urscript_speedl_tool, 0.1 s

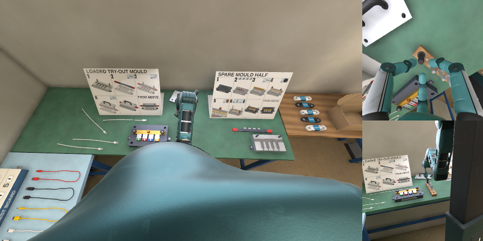R 14 721 426, 0 100 0, 19 0 -98, 32, tips 0 -24 153, 21 12 152, -21 12 152. Base. Camera 821, 0 89 46, 100 0 0

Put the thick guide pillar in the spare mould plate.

speedl(in_tool([0.001, -0.001, 0.013, 0.00, 0.00, 0.00]), a=5)
rq_move(200)
set_thumb([0.000, 0.000, 0.000])
set_index([0.000, 0.000, 0.000])
set_middle([0.000, 0.000, 0.000])
set_base([0.000, 0.000, 0.00])
